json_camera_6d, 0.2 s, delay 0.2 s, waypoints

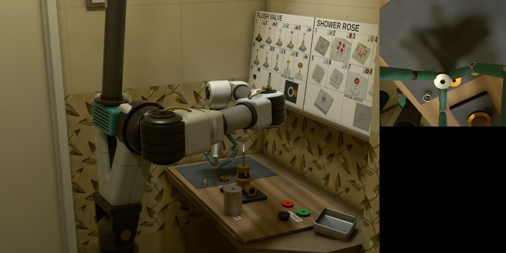R 100 162 1926, 2 96 27, 79 15 -60, 24, tips 0 -17 167, 16 9 167, -17 10 167. Camera 727, -2 -96 -27
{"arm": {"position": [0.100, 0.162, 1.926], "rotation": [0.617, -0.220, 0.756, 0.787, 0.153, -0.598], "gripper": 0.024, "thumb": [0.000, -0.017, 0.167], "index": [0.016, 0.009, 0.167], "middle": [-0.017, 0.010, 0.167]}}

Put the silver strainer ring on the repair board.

{"arm": {"position": [0.092, 0.198, 1.955], "rotation": [0.620, -0.226, 0.752, 0.785, 0.154, -0.601], "gripper": 0.009, "thumb": [0.000, -0.012, 0.164], "index": [0.009, 0.005, 0.163], "middle": [-0.009, 0.005, 0.163]}}
